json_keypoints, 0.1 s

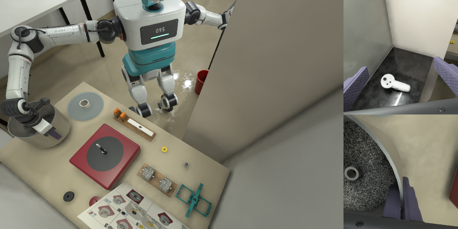R 319 -648 836, 4 3 -100, 86 50 5, 3. L 394 390 1138, 72 -45 -52, -50 -86 5, 128. Base. Camera 819 -341 1627, -40 29 -87, 47 88 8
{"right": {"points": [314.5, -651.3, 956.1, 309.7, -653.6, 835.7, 329.2, -642.3, 836.8]}, "left": {"points": [307.1, 444.9, 1200.4, 356.7, 326.6, 1141.9, 431.1, 454.2, 1133.9]}, "base": [0.0, 0.0, 0.000]}

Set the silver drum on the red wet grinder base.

{"right": {"points": [345.0, -624.5, 1006.3, 336.3, -629.9, 886.3, 353.0, -618.6, 886.3]}, "left": {"points": [306.8, 447.5, 1199.0, 356.4, 329.0, 1140.9, 430.9, 456.6, 1132.5]}, "base": [0.0, 0.1, 0.000]}
